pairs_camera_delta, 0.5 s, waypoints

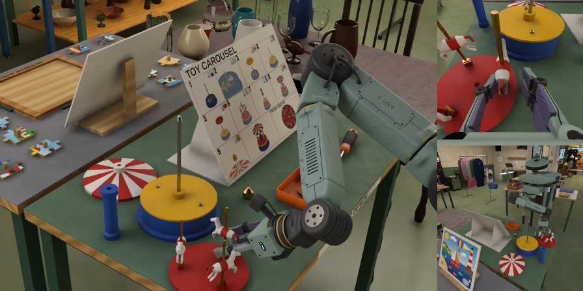R 22 203 1210, -69 27 67, 55 -42 73, 45. Base. Camera 835, 4 -85 -52

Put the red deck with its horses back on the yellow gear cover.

position x=+0 y=+0 z=+0 grip=-22 | base forward=+0 left=+0 turn_left=+0.0
